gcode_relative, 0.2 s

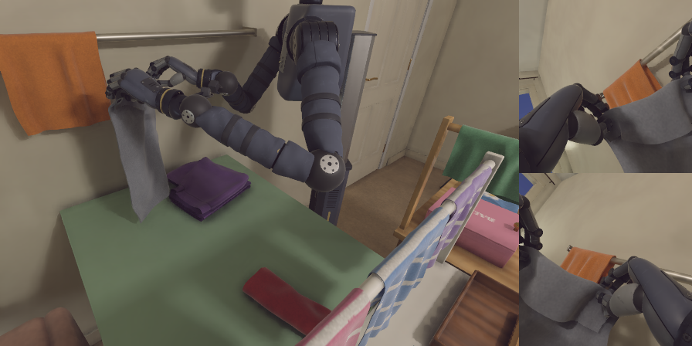R 528 133 1240, 89 10 -45, 46 -8 89, 0, tips 20 45 122, 23 61 127, 3 56 126, -13 51 122, -28 52 109. L 554 284 1242, 81 -38 -46, -45 10 -89, 0, tips 16 -46 120, 22 -62 126, 4 -60 126, -12 -54 121, -28 -56 109. Base. Camera 237 974 1441, -4 -85 -53, -100 3 3

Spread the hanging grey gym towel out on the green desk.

G4 P0
